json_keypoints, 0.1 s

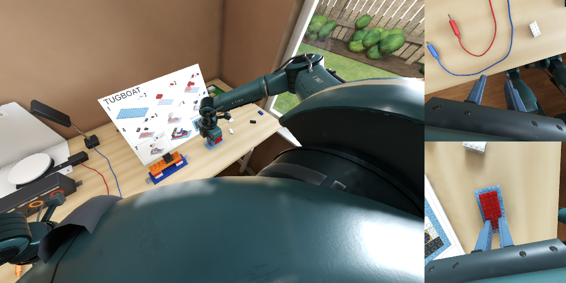R 412 -285 801, -3 -3 -100, -100 0 3, 15. L 298 218 869, -1 -1 -100, -52 -85 1, 38. Base. Head -37 54. Camera 87 -44 1349, 47 -36 -80, -61 -79 0
{"right": {"points": [415.1, -281.0, 920.6, 428.9, -284.7, 800.2, 394.1, -284.7, 801.2]}, "left": {"points": [298.6, 219.7, 989.3, 282.6, 193.6, 869.7, 312.5, 242.9, 868.9]}, "base": [0.0, 0.0, 0.000], "head": [-0.653, 0.934]}

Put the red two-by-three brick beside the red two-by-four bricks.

{"right": {"points": [409.9, -285.1, 914.0, 419.3, -285.9, 793.9, 399.3, -285.9, 794.0]}, "left": {"points": [299.6, 219.1, 989.4, 283.4, 193.1, 869.8, 313.4, 242.4, 869.0]}, "base": [0.1, 0.1, 0.001]}
